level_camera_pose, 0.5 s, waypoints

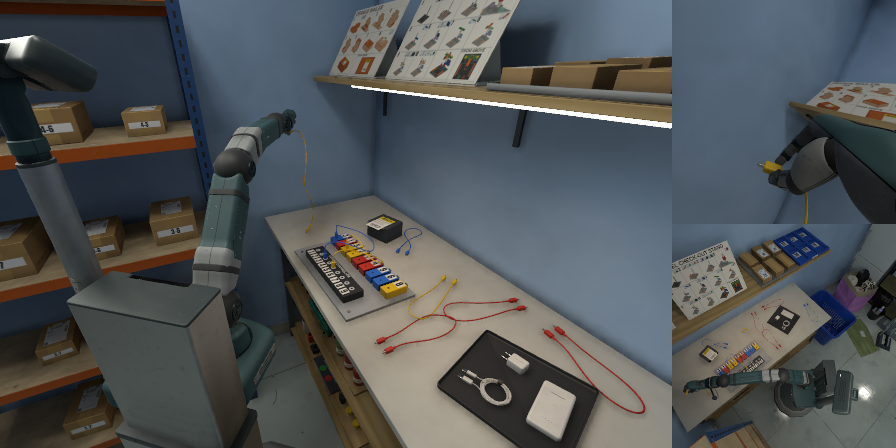R -198 255 1383, -6 69 72, 32 -67 67, 2, tips 14 34 125, 16 57 126, 6 45 63. Base. Camera 742, -1 45 89, 100 3 0
R450564596494569572532433567002t500500500i500500500m500500500 B500500500

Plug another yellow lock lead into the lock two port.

R450564596495569572532432567000t501509497i501491497
